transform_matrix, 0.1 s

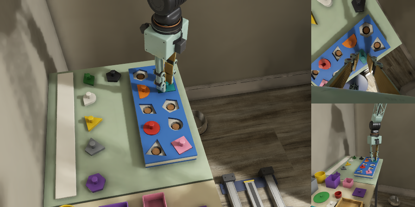R 474 -575 848, 0 0 -100, -72 -69 0, 34. Camera 639 133 1644, -11 -61 -79, -98 19 0
matrix: 0.691 -0.723 0.000 0.474 -0.723 -0.691 0.000 -0.575 0.000 0.000 -1.000 0.848; gripper: 0.034

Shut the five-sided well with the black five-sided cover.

matrix: 0.691 -0.723 0.000 0.474 -0.723 -0.691 0.000 -0.575 0.000 0.000 -1.000 0.853
